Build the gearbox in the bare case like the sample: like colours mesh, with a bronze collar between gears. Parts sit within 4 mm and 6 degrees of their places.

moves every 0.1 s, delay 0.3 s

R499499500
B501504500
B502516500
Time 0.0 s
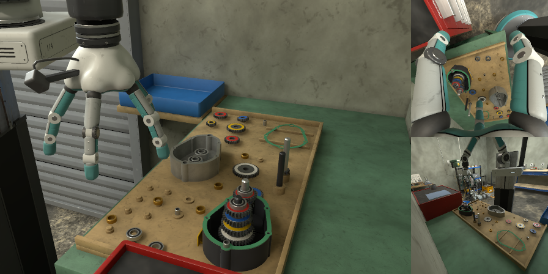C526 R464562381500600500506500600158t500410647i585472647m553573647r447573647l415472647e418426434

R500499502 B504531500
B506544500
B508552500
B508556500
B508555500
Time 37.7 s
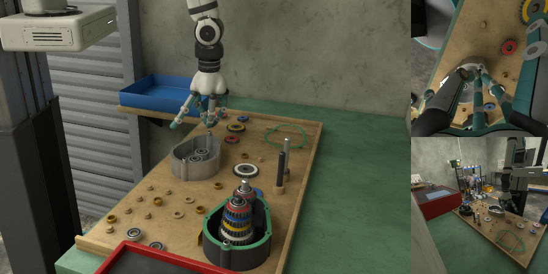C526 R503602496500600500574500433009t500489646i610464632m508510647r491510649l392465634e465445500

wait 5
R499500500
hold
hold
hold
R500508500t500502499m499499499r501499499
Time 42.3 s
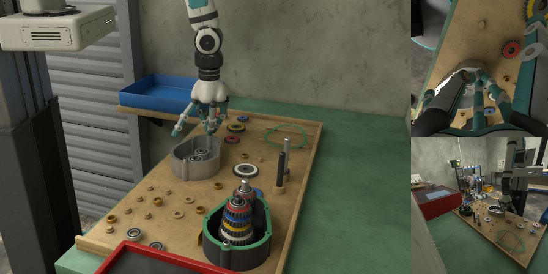C526 R503608497501600500574499433000t500495646i607466635m507505649r495504649l394466635e469450500

R498485499t500495500i506498495m500503498r499504497l493498494
R498490499t500491500i505498495m502506498r497507498
R499494499t500488501m503508499r496509498
Rm503507500
hold
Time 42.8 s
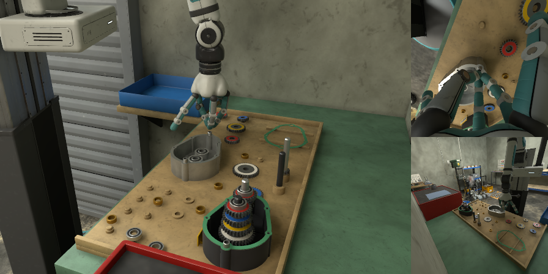C526 R503603496500600500574500433002t500492646i611464631m507507647r493506648l389464631e465445500

Ri502499498
Ri502499498
hold
Ri504499496
hold
hold
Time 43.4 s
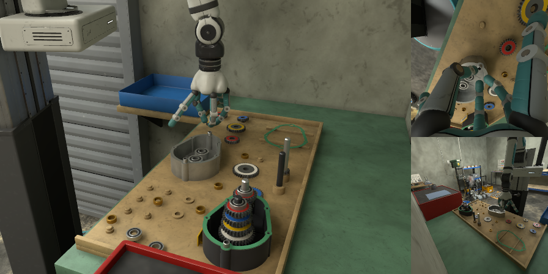C526 R503602496500600500574500433020t500482647i609464633m510514647r489515646l387463629e465445500

R499508501t500502499i504499496m499499499
R499515502t500506497i503499497m497496498r503496498l502500502
R499512502t500502500i504499496m499499500r501499500l499500500
Rt500504501m498497501r502497501
Rm498497501r502498501
Rt500504500m497496500r503496500
Rt500506500m497495500r503495500
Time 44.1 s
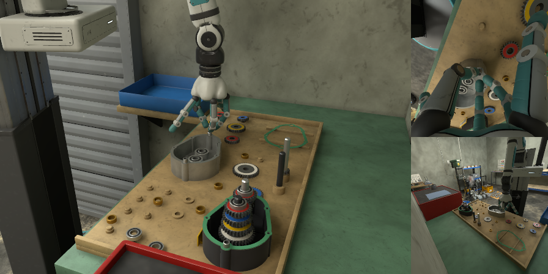C526 R503607497500600500574500433015t500485646i609465633m509512646r491513646l387463629e468448501

Rm497495500r503495500
Rt500505500m496495501r504495500
Rt500505499m495495501r505494501
R499502499t500507496i504499497m493493497r507493498l499500499
R499505499t500517490i501500499m488485490r511487489l502500502
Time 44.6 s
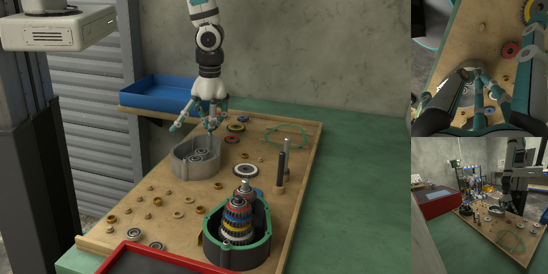C526 R503606497500600500574500433002t500492647i609465633m506507648r493508648l388464630e468448501

R499507499t500519487i496501503m485483487r513485485l507502506
R498507500t500512493i494502505m489489493r509491491l508502507
R497509500t500504498i494502505m494495497r505497496l507502506
R497512501t500502499i494502505m495497498r504498498l506502505
R496515501t500505497m493495496r506497496l501500501
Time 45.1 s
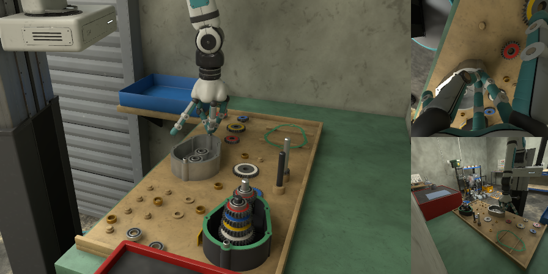C526 R503608497501600500574500433000t500496646i607465634m506504650r493505648l393465635e469449501

R495518500i500500499l497499498
R495520500i504498496l495498496
R495522500i506498495r507496497l495498496
Ri502499498l496499496
hold
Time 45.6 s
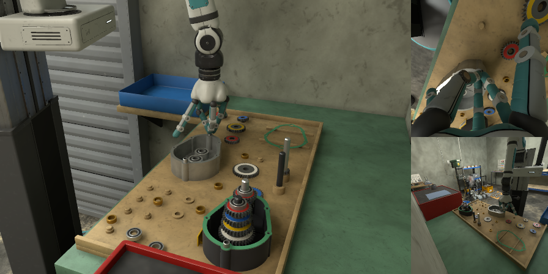C526 R503609497502600500574499433000t500495646i602467638m507504650r493505646l396466637e470450501

Rt500506497i499500501m492494495r507495497
Rt500507497m491493495
Rt500508496i499500501m491492494r508494496
hold
Rt500510495m489491493r509493495l497499497
Rt500510494i498501501m489490492r509492494
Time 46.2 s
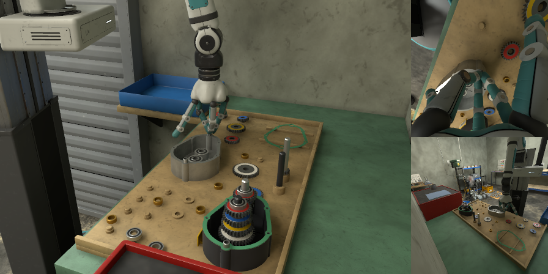C526 R503609497502600500574499433000t500495646i605466636m507504650r493505646l396466637e470450501

Rt500511494i498501501m488489492r510491494l497499498
R496518500t500512493i498501502m488488491
R498507500t500513492i498501502r511490493l497499498
R499496500t500512492i498501501r510490493
R499489500t500506495i502499498m492494493r507495495l497499497
R498484499t500500499i509497493m496498496r504498498l495498496
R498485499t500493501i511497491m502507499r500504499l494498494
R498490499t500490501i509497493m503507497r498507499l494498495
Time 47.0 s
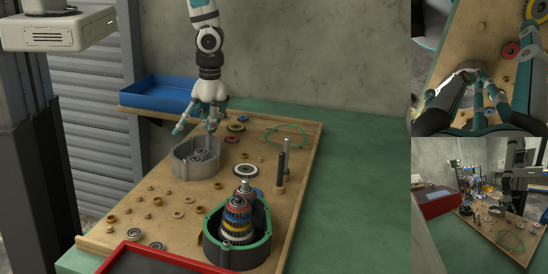C526 R504607497500600500574500433000t500496646i601467639m506505650r494505647l394466636e468448501

R499495499t500488501m504509498r496508500
Rr496507500
Rm502504500
Rr499502500
hold
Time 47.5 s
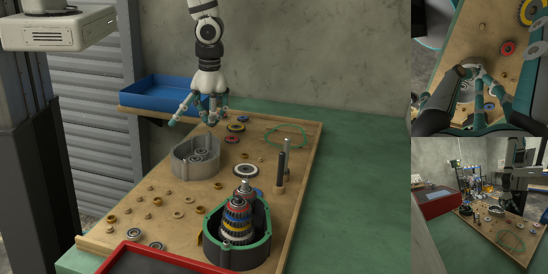C526 R503602497500600500574500433016t500484646i613463629m510513647r491513647l387463629e465445501

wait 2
Rt500499501m501501501r499501501
Rt500486505m509512505r492512505
Rt500461507m523532507r477532507
Rt500443502m534547502r465548502
Rt500444495m534547495r465547495
Rt500463493m524533493
Rr488516494
